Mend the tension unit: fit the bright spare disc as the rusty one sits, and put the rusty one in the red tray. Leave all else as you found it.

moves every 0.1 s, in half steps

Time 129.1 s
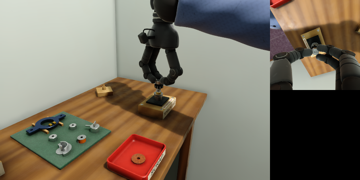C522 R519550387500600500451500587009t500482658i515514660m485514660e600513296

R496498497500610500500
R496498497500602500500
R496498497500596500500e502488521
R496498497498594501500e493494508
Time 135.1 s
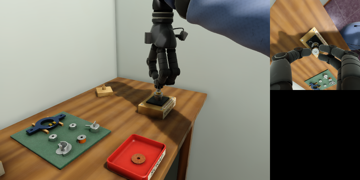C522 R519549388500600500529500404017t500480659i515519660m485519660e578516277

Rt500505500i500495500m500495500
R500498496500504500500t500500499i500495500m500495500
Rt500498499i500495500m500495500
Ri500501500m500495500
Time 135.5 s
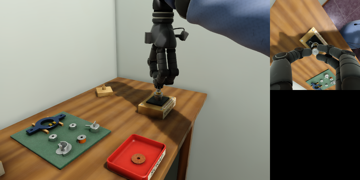C522 R519550388500600500526500403012t500480658i515514660m485514660e578517277

R499496498502502499500t500501500i500500499m500500499
R497498499502510499500t500504499i500498499m500500499
R499498498500550500500t500505498i500496498m500498498
R501498497499594503500t500502499i500497499m500499499
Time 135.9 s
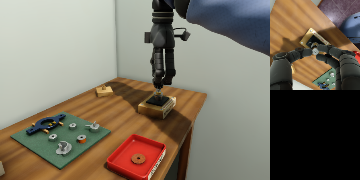C522 R519549388500600500501500400010t500481658i515515660m485514659e580517278

R501498497501616502500t500502499m500498499
R501498497500620500500t500503499i500497499
R501498497500618500500t500504498i500496498m500498499e539498530
R500498496498618501500m500497499
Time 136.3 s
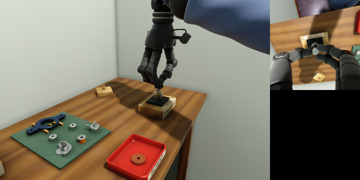C522 R519550388500600500424500435010t500481658i515515660m485514659e588518282

R500498496501620502500t500505498i500495498
R498498496501620502500
R498498496500618500500t500506498i500494498m500495499e526490536
R498498496498618501500m500495498
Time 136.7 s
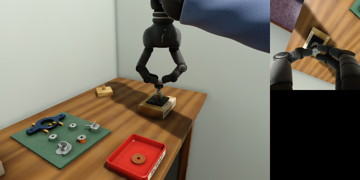C522 R520550388500600500400500507009t500482658i515514660m485513660e595516288

R498498496499618503500i500494497
R497500495501620502500e522484540
R497500495500618500500
R497500495498616501500
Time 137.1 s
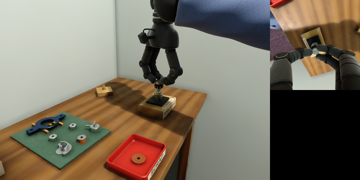C522 R520550387500600501452499588009t500482658i515514660m485513660e601513296

R496500495498610501500
R496500495498600501500
R496500495500596500500
R496500497500594500500e498492514
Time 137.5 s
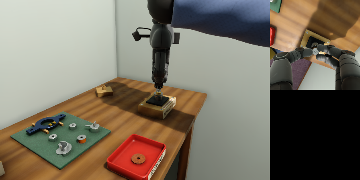C522 R519550387500600501524499597009t500482658i515514660m485513660e604509304

R496500497498596501500e491498500
R496500497498596501500e488502495
R496500497500598500500e489500496
R496500497501598502500e492500497
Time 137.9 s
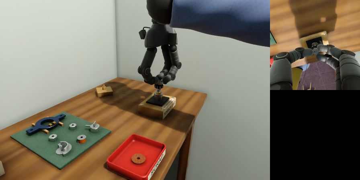C522 R519550387500600500583500556009t500482658i515515660m485514660e604509304

R496500497501600502500e490500498
R496500497500598500500e490502498
R496500497500598500500e489502496
R497500499501598502500e489502496
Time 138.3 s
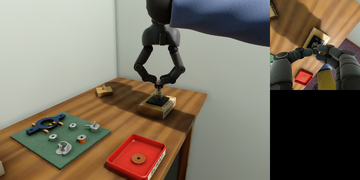C522 R519550388500600500599500487009t500482658i515515660m485514660e604509305

R497500499501598502500e491500495
R497500499500600500500e490500498
R497500499500580500500
R497500499500542500500e492502497
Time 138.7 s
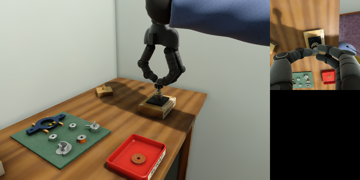C522 R519550388500600500572500431009t500482658i515515660m485514660e604508305

hold
hold
hold
R496500497500494500500t500503499i500496498m500497499
R498500496500492500500t500501500i500499500m500499500e488508484
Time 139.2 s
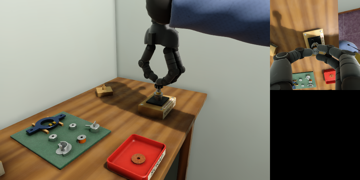C522 R519550388500600500571500430009t500482658i515515660m485514660e603509305

R498500496500492500500t500499500i500501500m500501500e486510480
R498500496500486500500t500497500i500503500m500503500e486510480
R498500496500448500500t500496500i500504500m500505500
R498500496502404499500t500495500i500507500m500508500
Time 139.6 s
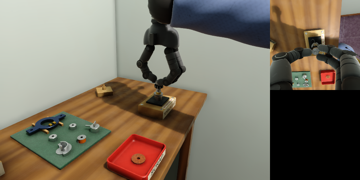C522 R519550388500600499582499443015t500479658i515517660m485516660e602511300

R498498496503382501500t500496500i500505500m500506500
R498496496502380499500t500499500i500503500
R498496496502380499500
R498496496502380499500
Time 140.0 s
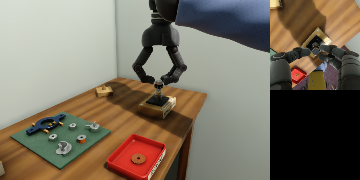C522 R519550387500600500599500516023t500476658i515522660m485522660e597515291

R500498496500380500500
R501498497502380499500
R501498497502382499500
R501498497502384499500
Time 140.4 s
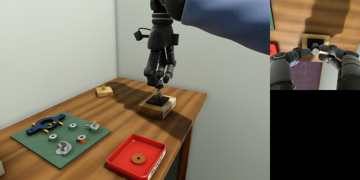C522 R519550387500600500540500592023t500477658i515522660m485522660e591517284

R498496496500394500500
R500498496499408498500
R499498498501410497500
R502498499502398499500
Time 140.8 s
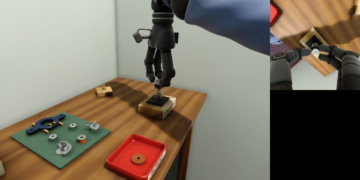C522 R519550387500600500468500595023t500477658i515522660m485522660e585518279

R501498497500392500500
R499496498500400500500
R499496498501410497500e480494501
R499496498501414497500e494496505
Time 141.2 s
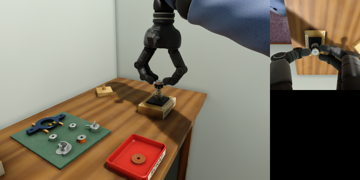C522 R519550387500600500412500548023t500477658i515522660m485522660e579517277

R500498500502416499500e501498506
R500498500500416500500e498498505
R499498498499416498500e499498507
R499496498502416499500e501498506
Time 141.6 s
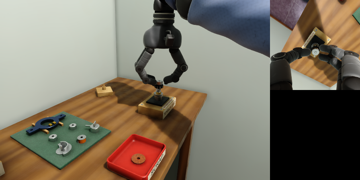C522 R520550388500600500401500487023t500477658i515522660m485522660e579517277

R499496498502414499500e503498505
R499496498502414499500e497498504
R497498499500414500500e496496506
R497498499499416498500e498498505
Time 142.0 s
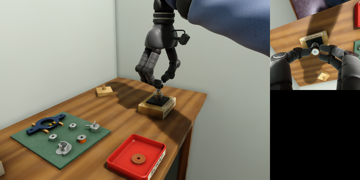C522 R519550388500600500428500431023t500477658i515522660m485522660e579517277

R496496497501416497500e501498506
R498496496502414499500e502500504
R499496498502414499500e502498504
R499498498500416500500e500498504
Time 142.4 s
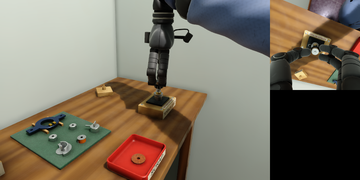C522 R519550388500600500483500401023t500477658i515522660m485522660e579517277

R497498499500416500500e498498505
R496498497502430499500
R498496496502464499500e503498505
hold
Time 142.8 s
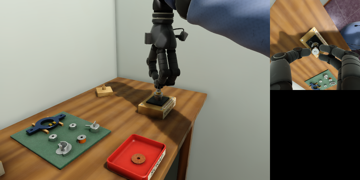C522 R519550388500600500530500404023t500477658i515522660m485522660e579517277

R501498497500500500500
hold
hold
R497496499500504500500t500506500i500494499m500495500
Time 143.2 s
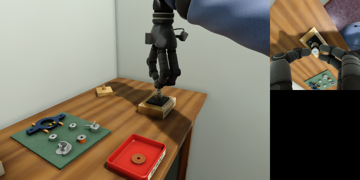C522 R519550388500600500530500405023t500477658i515522660m485522660e579517277

R497496499500508500500
Rt500505500i500495500
Rt500499500i500495500m500495500
R500498496500502500500i500495500m500495500
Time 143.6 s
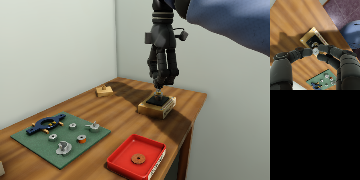C522 R519550388500600500526500404013t500481659i515516660m485516660e579517277

Ri500501500m500495500
R499498498i500502500m500495500
R497498499500510500500i500502500m500495500
R499498498500550500500t500502499i500497499m500500499
